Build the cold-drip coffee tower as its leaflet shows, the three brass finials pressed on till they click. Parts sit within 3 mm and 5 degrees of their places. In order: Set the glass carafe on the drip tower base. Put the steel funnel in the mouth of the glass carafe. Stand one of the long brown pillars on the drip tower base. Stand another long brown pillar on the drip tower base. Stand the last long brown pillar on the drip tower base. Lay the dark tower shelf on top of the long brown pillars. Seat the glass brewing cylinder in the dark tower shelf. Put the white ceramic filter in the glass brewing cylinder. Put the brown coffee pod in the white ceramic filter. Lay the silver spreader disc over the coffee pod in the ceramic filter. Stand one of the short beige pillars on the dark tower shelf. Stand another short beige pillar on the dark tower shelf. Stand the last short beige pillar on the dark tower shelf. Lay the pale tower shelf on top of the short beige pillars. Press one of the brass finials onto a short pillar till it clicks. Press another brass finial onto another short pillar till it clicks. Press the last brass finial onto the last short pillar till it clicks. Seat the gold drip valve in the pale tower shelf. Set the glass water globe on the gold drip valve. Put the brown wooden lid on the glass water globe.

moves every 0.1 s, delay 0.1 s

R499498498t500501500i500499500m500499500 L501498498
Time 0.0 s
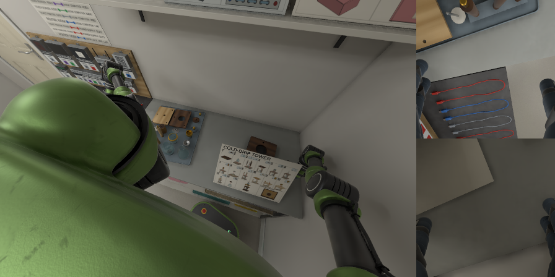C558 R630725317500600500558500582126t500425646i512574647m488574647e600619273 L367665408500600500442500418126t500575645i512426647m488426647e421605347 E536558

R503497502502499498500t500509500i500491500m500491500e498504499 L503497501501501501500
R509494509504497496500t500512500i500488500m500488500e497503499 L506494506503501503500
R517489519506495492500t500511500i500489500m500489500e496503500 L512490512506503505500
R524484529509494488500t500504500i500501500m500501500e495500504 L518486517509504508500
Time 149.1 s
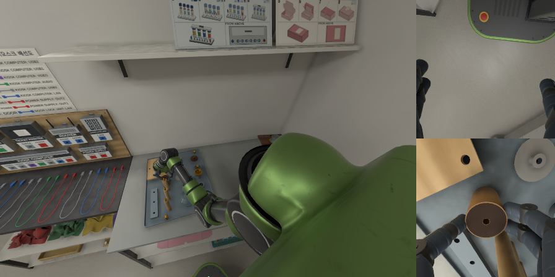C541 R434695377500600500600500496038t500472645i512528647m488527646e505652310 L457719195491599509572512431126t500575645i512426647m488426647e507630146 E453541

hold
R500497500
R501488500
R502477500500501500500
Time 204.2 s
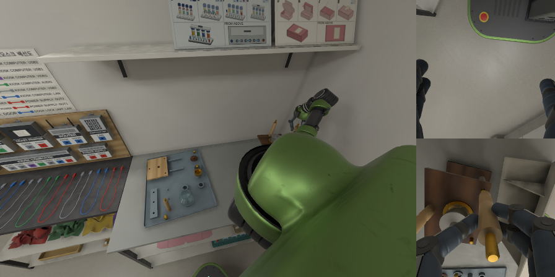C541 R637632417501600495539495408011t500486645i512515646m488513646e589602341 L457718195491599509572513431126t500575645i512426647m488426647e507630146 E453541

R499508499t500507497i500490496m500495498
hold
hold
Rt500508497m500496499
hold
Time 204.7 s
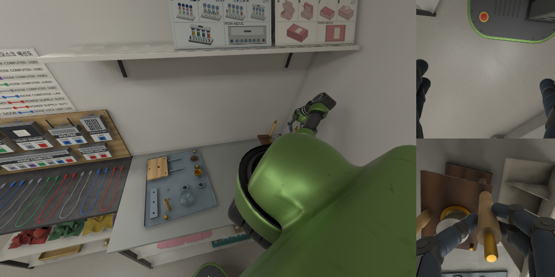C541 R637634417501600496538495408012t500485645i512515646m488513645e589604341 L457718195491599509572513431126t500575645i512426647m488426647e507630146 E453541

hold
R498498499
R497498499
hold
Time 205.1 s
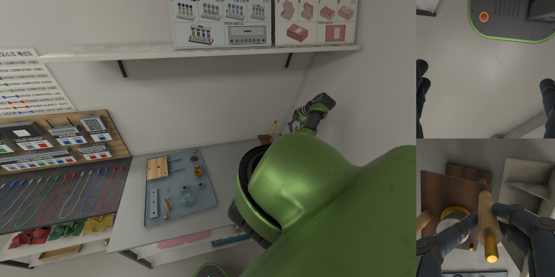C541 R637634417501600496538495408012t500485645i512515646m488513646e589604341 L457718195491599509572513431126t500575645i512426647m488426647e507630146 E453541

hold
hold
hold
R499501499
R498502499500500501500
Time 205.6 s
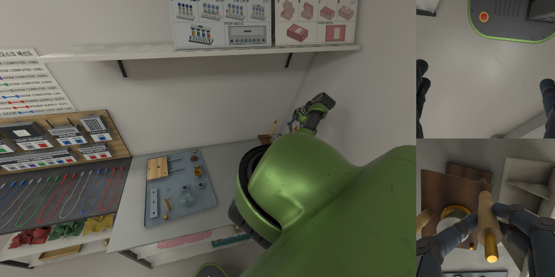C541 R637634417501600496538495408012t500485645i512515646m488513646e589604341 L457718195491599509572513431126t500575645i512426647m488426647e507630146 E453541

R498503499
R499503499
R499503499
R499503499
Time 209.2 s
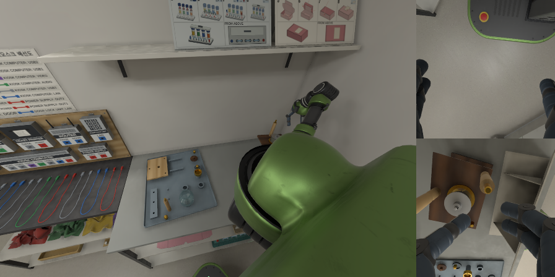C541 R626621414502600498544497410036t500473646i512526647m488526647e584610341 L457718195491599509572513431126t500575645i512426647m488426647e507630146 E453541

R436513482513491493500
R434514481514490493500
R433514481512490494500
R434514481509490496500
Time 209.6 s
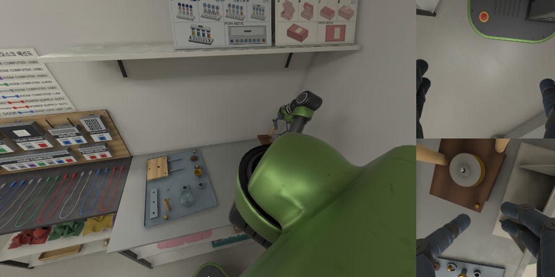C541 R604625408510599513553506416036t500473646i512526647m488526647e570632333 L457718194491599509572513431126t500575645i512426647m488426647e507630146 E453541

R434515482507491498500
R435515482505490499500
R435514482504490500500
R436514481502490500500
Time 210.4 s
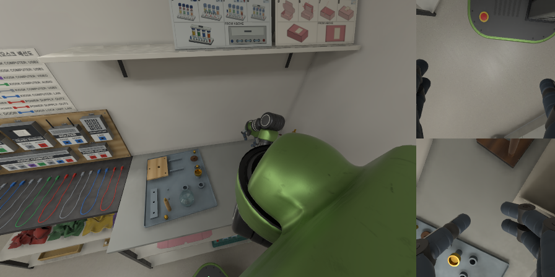C541 R559635396508596527572513432036t500473646i512526647m488526647e547651317 L457718195491599509572513431126t500575645i512426647m488426647e507630146 E453541

R438514476498490503500
R439513474497490503500
R439514473496490502500
R440513472495490502500
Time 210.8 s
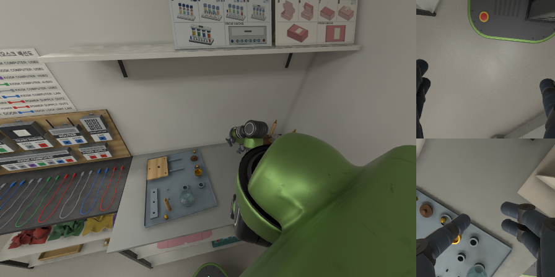C541 R537640388503597525579514440036t500473646i512526647m488526647e538656309 L457718195491599509572513431126t500575645i512426647m488426647e507630146 E453541

R440514471495490502500
R441513470494490502500
R442513469494491502500
R442513468493491501500
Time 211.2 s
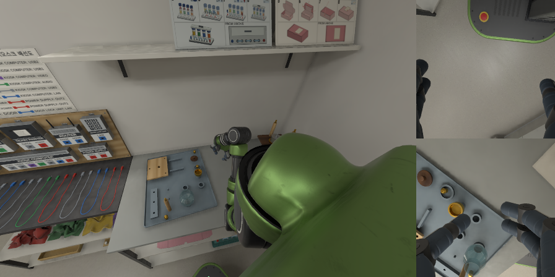C541 R516645378499598519586511449036t500473646i512526647m488526647e531659302 L457718195491599509572513431126t500575645i512426647m488426647e507630146 E453541

R443514466493490500500
R443514465493490500500
R444514464492490499500
R444513464492491498500
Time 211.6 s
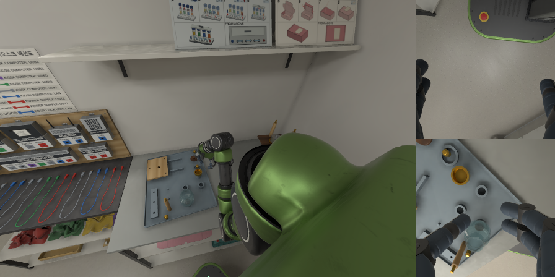C541 R496651366497599511591507459036t500473646i512526647m488526647e527660296 L457718195491599509572513431126t500575645i512426647m488426647e507630146 E453541

R445514464492490497500
R445514464493490498500
R445514464495490498500
R445513464497491499500
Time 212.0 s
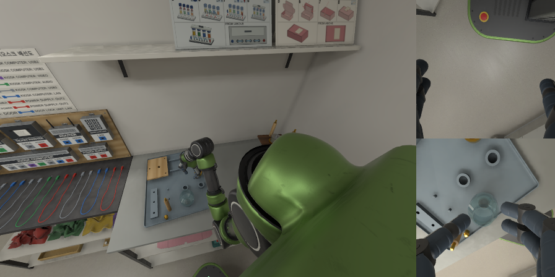C541 R476656354500600502595500470036t500473646i512526647m488526647e522660293 L457719195491599509572513431126t500575645i512426647m488426647e507630146 E453541

R445513463499491500500
R447513465500491501500
R451513467500492502500
R460516474500493502500
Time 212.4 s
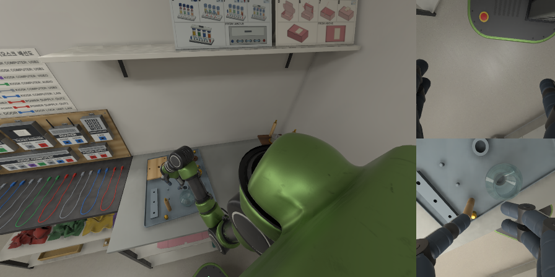C541 R457660341501600500598499480036t500473646i512526647m488526647e518660290 L457719195491599509572513431126t500575645i512426647m488426647e507630146 E453541

R470519480500494501500
R483523488
R493522494500498501500
R499516498
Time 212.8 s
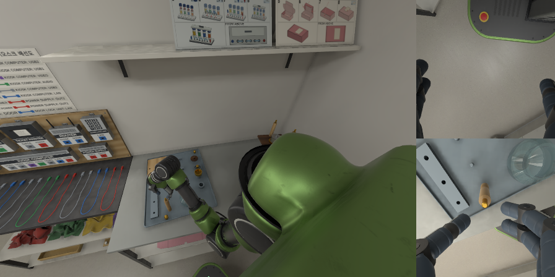C541 R447667335501600500599499487036t500473646i512526647m488526647e519661287 L457719195491599509572513431126t500575645i512426647m488426647e507630146 E453541

hold
hold
R500500500
hold
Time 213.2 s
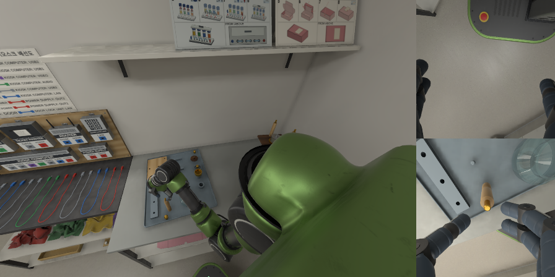C541 R447671335500600500599500487036t500473646i512526647m488526647e520661286 L457719195491599509572513431126t500575645i512426647m488426647e507630146 E453541

hold
hold
R501500500
R502500500
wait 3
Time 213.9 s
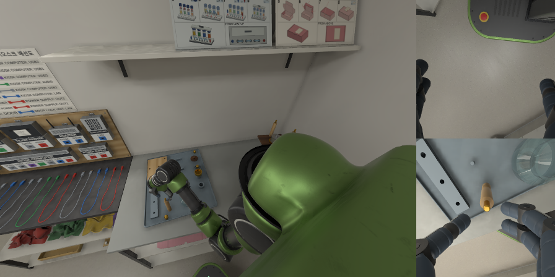C541 R447671335500600500599500487036t500473646i512526647m488526647e520661286 L457719195491599509572513431126t500575645i512426647m488426647e507630146 E453541

R500510500
R500520500
R501528500
R501530500
R501531500
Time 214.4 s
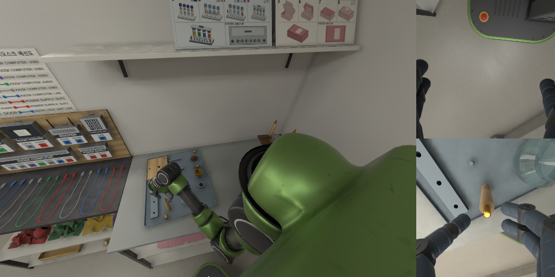C541 R447677335500600500599500487036t500473646i512526647m488526647e524662283 L457719195491599509572513431126t500575645i512426647m488426647e507630146 E453541

R500531500500500500500
R500527500
R500523500
R500514500
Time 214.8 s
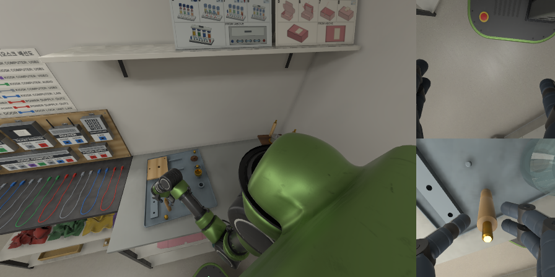C541 R447688335500600500599500487036t500473646i512526647m488526647e526662281 L457719195491599509572513431126t500575645i512426647m488426647e507630146 E453541

hold
hold
Rt500505500i500496500m500496500
Rt500513500i500488500m500488500
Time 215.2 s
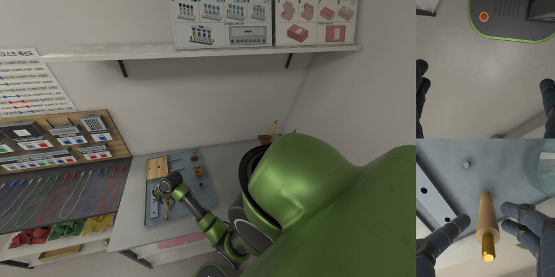C541 R447691335500600500599500487036t500473646i512526647m488526647e527662280 L457719195491599509572513431126t500575645i512426647m488426647e507630146 E453541

Ri500488500m500488500
Rt500506500i500489500m500488500
Rt500505500i500494500m500494500
Rt500505498i500498499m500499499
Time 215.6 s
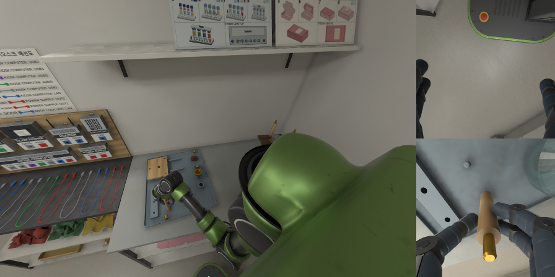C541 R447691335500600500599500487015t500483646i512515647m488515647e527662280 L457719195491599509572513431126t500575645i512426647m488426647e507630146 E453541

Rt500511495i500495497m500496497
Rt500515493i500491496m500492496
Ri500489495m500491496
Ri500487495m500490496
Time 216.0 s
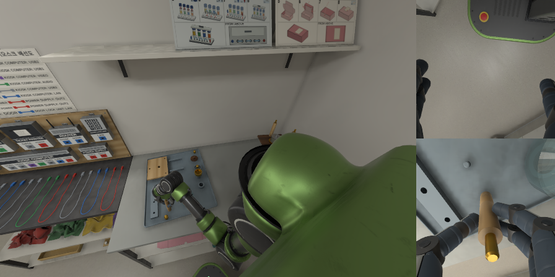C541 R447691335500600500599500487012t500487645i512516647m488514646e527662280 L457719195491599509572513431126t500575645i512426647m488426647e507630146 E453541

Rt500513495
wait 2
R500489499
R501477500
R502461501
R504450503
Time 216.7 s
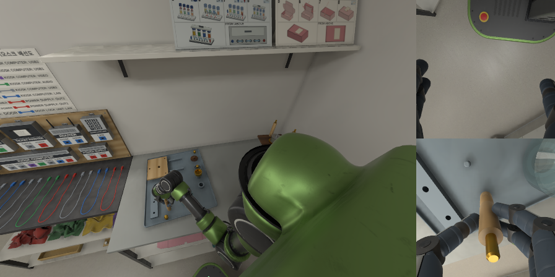C541 R447686335500600500599500487011t500487645i512516646m488514646e525662282 L457719195491599509572513431126t500575645i512426647m488426647e507630146 E453541

R508442507500502500500
R514439511500505500500
R523442518500509499500
R530448523500511499500
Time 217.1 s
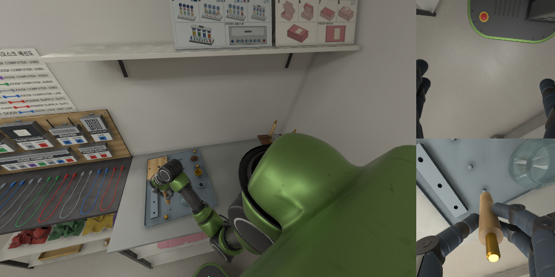C541 R451666338500600500599501484011t500487645i512516646m488514646e519660288 L457719195491599509572513431126t500575645i512426647m488426647e507630146 E453541

R538457530501512500500
R543465534502511502500
R548474537504511503500
R550481538505511503500
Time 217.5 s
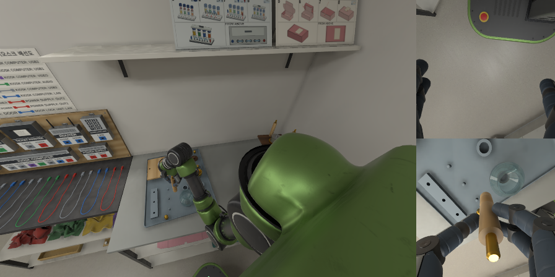C541 R464651348498600502595502470011t500487645i512516646m488514646e518659296 L457719195491599509572513431126t500575645i512426647m488426647e507630146 E453541

R551486540505512503500
R551488540505512502500
R552490540505512501500
R552491539505512500500
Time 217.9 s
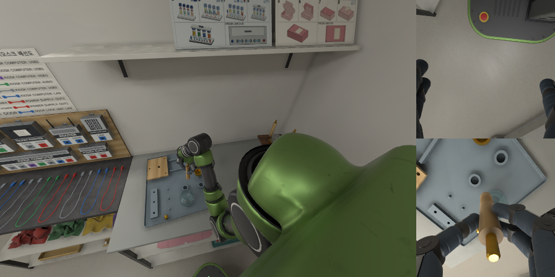C541 R481646362495600508590508457011t500487645i512516646m488514646e522658301 L457719195491599509572513431126t500575645i512426647m488426647e507630146 E453541

R553491538504512499500
R553490536504512499500
R554490535504511499500
R555490533503511499500
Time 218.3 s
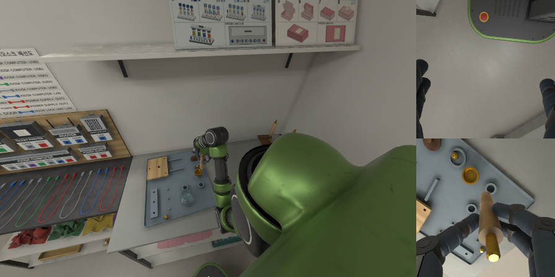C541 R500643376496599513583510445011t500487645i512516646m488514646e527657307 L457718195491599509572513431126t500575645i512426647m488426647e507630146 E453541

R557490532503512499500
R557490530502512499500
R558490529502512498500
R558489527501512498500
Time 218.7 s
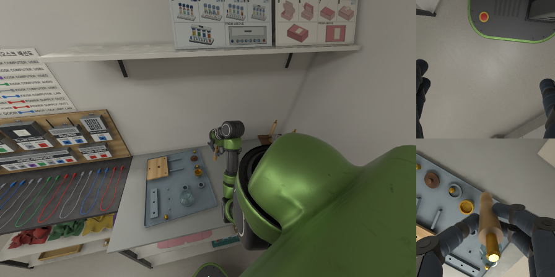C541 R520640387499599516574512434011t500487645i512516646m488514646e534654314 L457718195491599509572513431126t500575645i512426647m488426647e507630146 E453541

R559490526501512498500
R560490524500512499500
R561490523499512499500t500512495i500486495
R561489521499512499500
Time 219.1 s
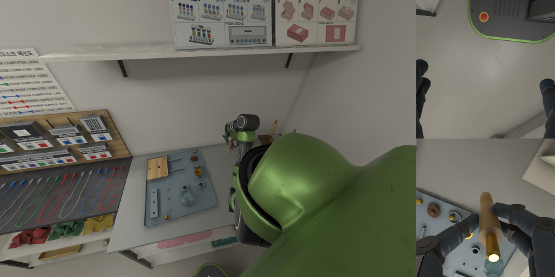C541 R542637396503599516564511424011t500487645i512516646m488514646e542650322 L457718195491599509572513431126t500575645i512426647m488426647e507630146 E453541

R561489519498511499500
R562489518497511499500
R562489518496512500500
R562489518495512500500
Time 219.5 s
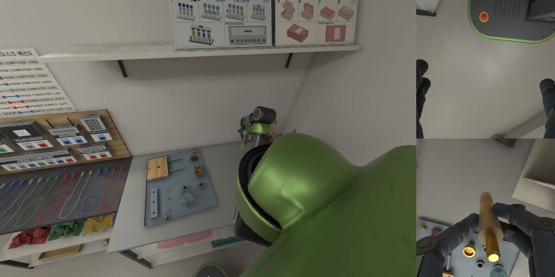C541 R564633403505599512553508416011t500487645i512516646m488514646e552643329 L457718195491599509572513431126t500575645i512426647m488426647e507630146 E453541

R562489518493512501500
R562489518492511502500
R558490517491511503500
R553492515492510502500
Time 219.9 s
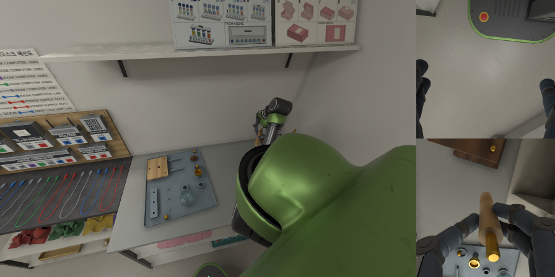C541 R586630410504600502540501409011t500487645i512516646m488514646e564631337 L457718195491599509572513431126t500575645i512426647m488426647e507630146 E453541

R543497512494508501500
R533503508497506500500
R519511505500504500500
R509516502
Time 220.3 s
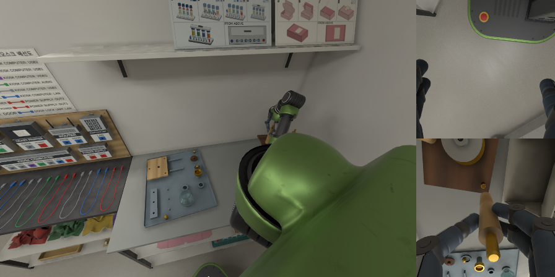C541 R601630414501600495532495405011t500487645i512516646m488514646e570624340 L457718195491599509572513431126t500575645i512426647m488426647e507630146 E453541

R502513500
hold
hold
hold
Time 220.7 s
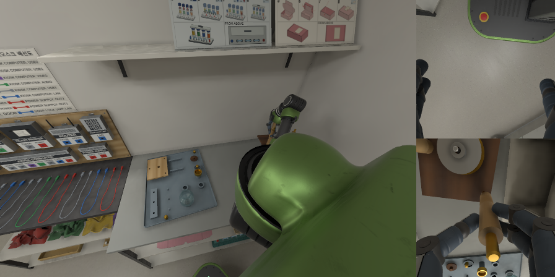C541 R602634414501600496530495405011t500487645i512516646m488514646e570626339 L457718195491599509572513431126t500575645i512426647m488426647e507630146 E453541

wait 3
R499498499
hold
hold
R499500499
R498502500501500499500i500486494m500491497
R498503500
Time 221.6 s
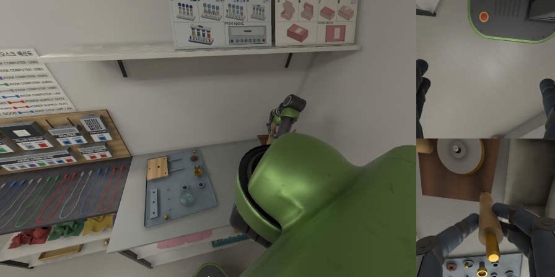C541 R602634414502600496530496405011t500487645i512516646m488514646e570626339 L457718195491599509572513431126t500575645i512426647m488426647e507630146 E453541

R498503500
R499503499500500499500
R499504499
R500504499
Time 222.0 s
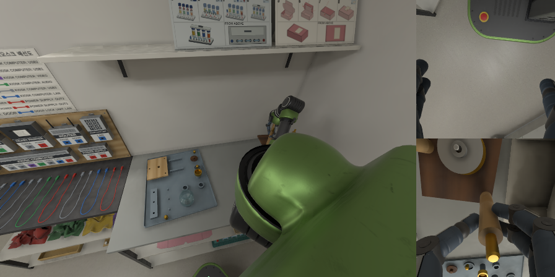C541 R602636414503600496530496405011t500487645i512516646m488514646e569627338 L457718195491599509572513431126t500575645i512426647m488426647e507630146 E453541

R499503499
R499504499
R499505499
R500506499
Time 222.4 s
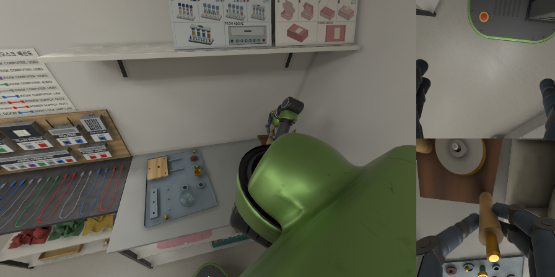C541 R602637414503600496530496405011t500487645i512516646m488514646e569628338 L457718195491599509572513431126t500575645i512426647m488426647e507630146 E453541

R500505499
R500505499
R499503499
R499502499
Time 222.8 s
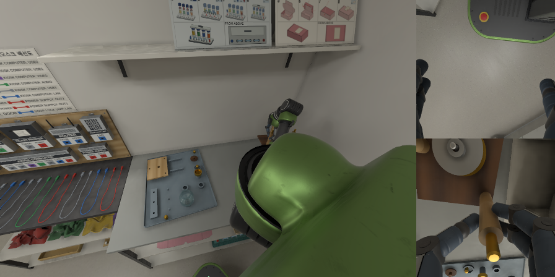C541 R602640414503600496530496405011t500487645i512516646m488514646e568629337 L457718195491599509572513431126t500575645i512426647m488426647e507630146 E453541

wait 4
R500500499
hold
hold
R499501499t500510497i500487495m500492498
R499502499t500509497i500488495m500493498
R499504499t500508497i500489495m500494498
R499506499t500508497m500495498
R499507499t500507498i500490496
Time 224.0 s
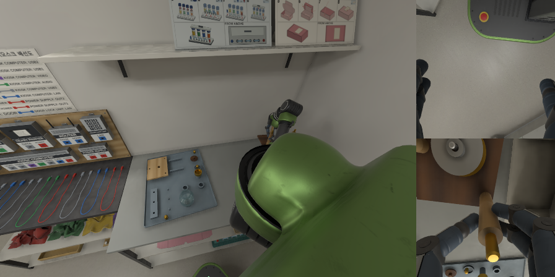C541 R602640415503600497530496405011t500486645i512515646m488514646e568629337 L457719195491599509572513431126t500575645i512426647m488426647e507630146 E453541

R500508499m500496499
Rt500507498i500491497m500497499
hold
hold
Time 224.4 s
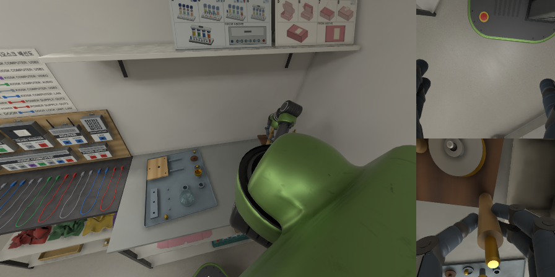C541 R602641415503600497530496405012t500485645i512515645m488513646e568630337 L457719195491599509572513431126t500575645i512426647m488426647e507630146 E453541

hold
hold
R499499500
hold
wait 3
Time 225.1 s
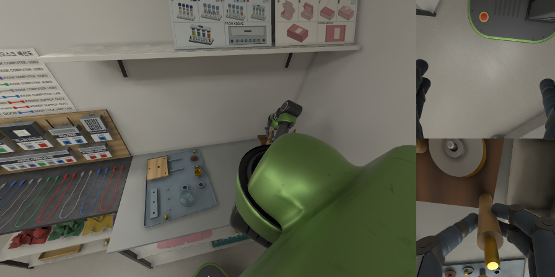C541 R602641415503600496530496405012t500485645i512515645m488513646e568630337 L457718195491599509572513431126t500575645i512426647m488426647e507630146 E453541

R499499499
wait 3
Rt500506497i500494498m500498499
Rt500502499i500498499m500499500
Rt500499500i500501500m500501500
Rt500498500i500502500m500502500
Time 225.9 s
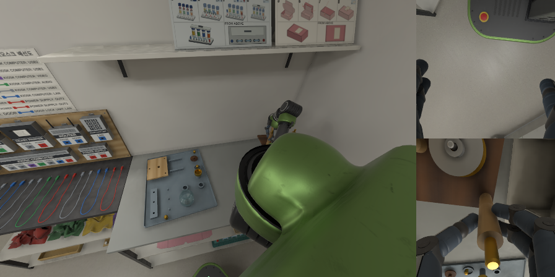C541 R602641415503600496530496405015t500484646i512517646m488514646e568630337 L457718195491599509572513431126t500575645i512426647m488426647e507630146 E453541

Rt500497500i500503500m500503500
Rt500496500i500504500m500505500
Rt500490500i500510500m500510500
Rt500492500i500507501
Ri500504501m500506501
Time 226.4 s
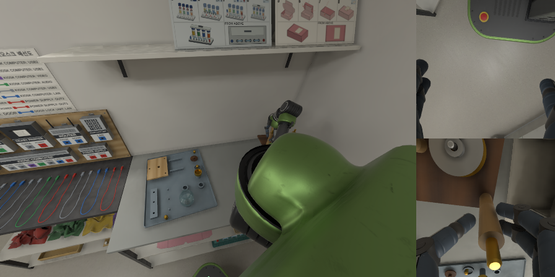C541 R602641415503600496530496405030t500476646i512524646m488522646e568630337 L457718195491599509572513431126t500575645i512426647m488426647e507630146 E453541

hold
R500498499
R499492499
R499482499
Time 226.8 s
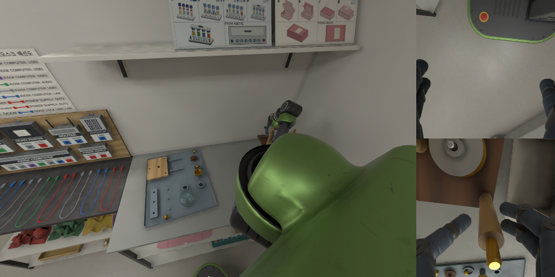C541 R602641415503600496530496405034t500474645i512525646m488525647e568630337 L457718195491599509572513431126t500575645i512426647m488426647e507630146 E453541

R499466499
R499453499
R498449499501500500500
R495453498502499499500t500497500i500504500m500503500
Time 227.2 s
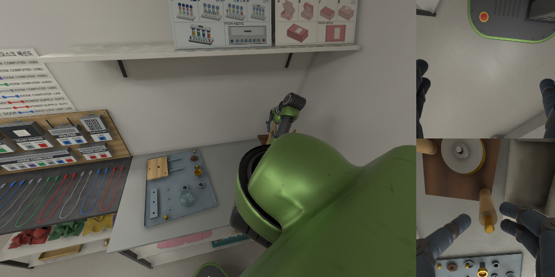C541 R602627414503600497530496405034t500474645i512525646m488525647e571623341 L457718195491599509572513431126t500575645i512426647m488426647e507630146 E453541

R485464498506496498500t500488500i500512500m500512500
R475475497509493496500
R464490497509491496500
R456501497508489496500
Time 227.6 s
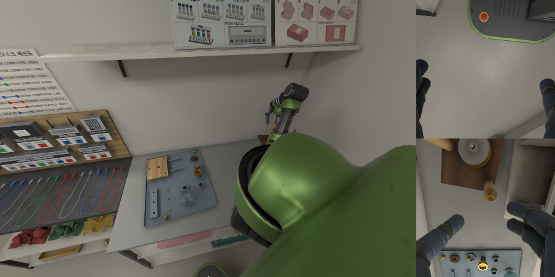C541 R595617414507600506537503407055t500463646i512535646m488535647e568624342 L457718195491599509572513431126t500575645i512426647m488426647e507630146 E453541

R447510497506487497500
R441514496505486498500
R437516496504485499500
R435516496503484500500
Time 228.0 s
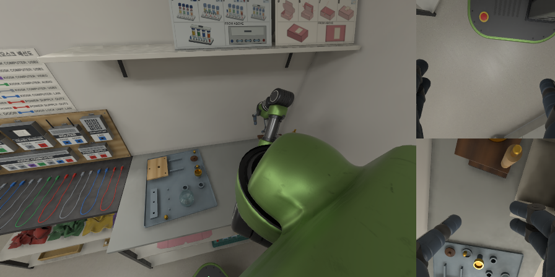C541 R575621414509599514552508415057t500462645i512536646m488536647e558633339 L457718195491599509572513431126t500575645i512426647m488426647e507630146 E453541

R435516497501484500500
R435516497500484500500
R435517497499484500500
R435517497499483501500
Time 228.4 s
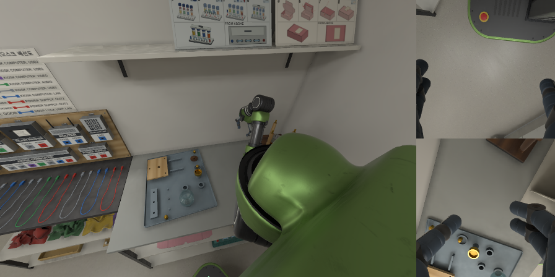C541 R552627413506598517567508427057t500462645i512536646m488537647e547639336 L457718195491599509572513431126t500575645i512426647m488426647e507630146 E453541

R435516497498483501500
R435515497497484501500
R435516497496484500500
R435516497495484500500
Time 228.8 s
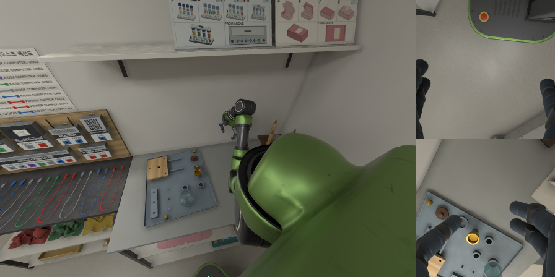C541 R529633413503599514581506441057t500462645i512536646m488537647e537641335 L457718195491599509572513431126t500575645i512426647m488426647e507630146 E453541

R435516497495484500500
R435515497494484500500
R435516497493484500500
R435516497492484499500
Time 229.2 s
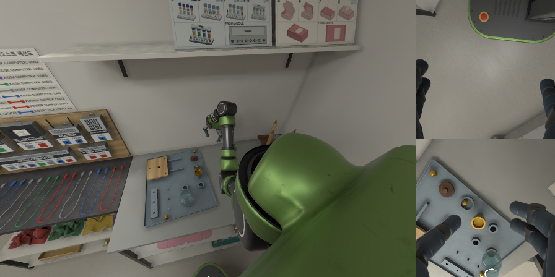C541 R506639412501600507591502458057t500462645i512536646m488537647e527640336 L457718195491599509572513431126t500575645i512426647m488426647e507630146 E453541

R436516497494484499500
R435515497495484499500
R436515497497484500500
R435516496499484501500
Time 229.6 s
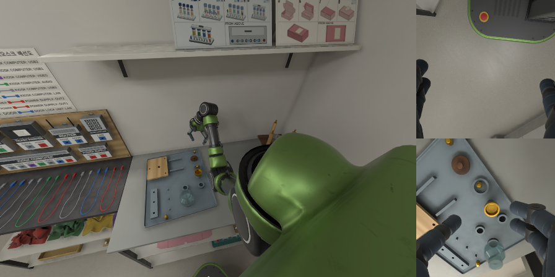C541 R484645411502600500597498477057t500462645i512536646m488537647e517637338 L457718194491599509572512431126t500575645i512426647m488426647e507630146 E453541

R436516496500484501500
R436516496501484501500
R436515497501484501500
R435515497500484502500
